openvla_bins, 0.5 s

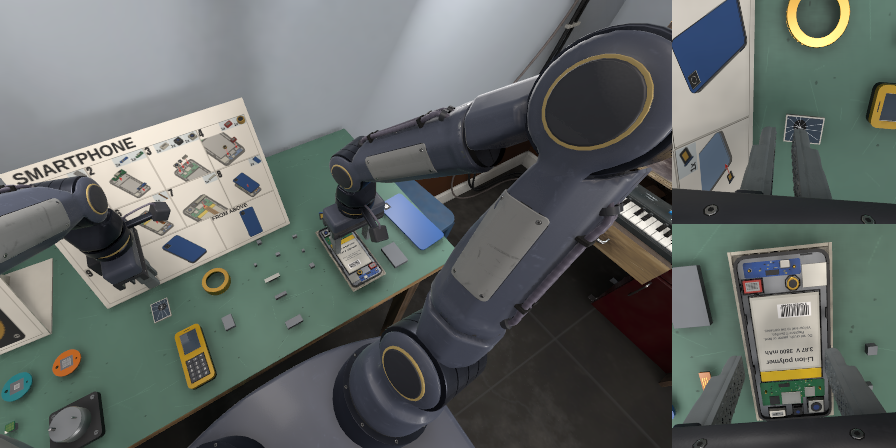R 33 35 674, 0 58 82, -87 40 -29, 63. L -355 102 602, 1 57 82, 50 71 -50, 12. Base. Camera 638, 0 -58 -82

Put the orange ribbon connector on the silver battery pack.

150 76 169 128 128 128 43 128 128 128 128 128 128 29 128 128 128
